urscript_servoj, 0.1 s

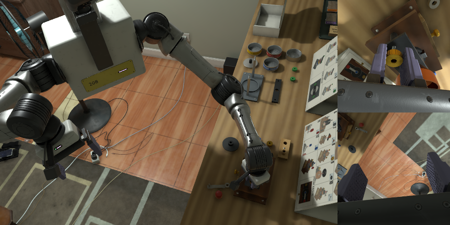R joints 110 40 -78 97 -75 97 60, 521 -168 587, 18 19 -96, 4 -98 -18, 94. L joints 48 29 -38 68 46 -97 108, 621 317 150, 0 0 -100, -100 2 0, 24. Torso joints 432. Camera 981 -41 1202, -60 17 -78, 42 90 -14
servoj([1.9226, 0.6968, -1.3633, 1.6906, -1.3049, 1.6998, 1.0490]) # right
rq_move(0) # right
servoj([0.8317, 0.5100, -0.6654, 1.1860, 0.8083, -1.6995, 1.8789]) # left
rq_move(190) # left
set_torso([0.432])

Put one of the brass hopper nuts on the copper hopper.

servoj([0.8272, 0.5065, -0.6669, 1.1754, 0.8043, -1.6877, 1.8743]) # left
rq_move(255) # left
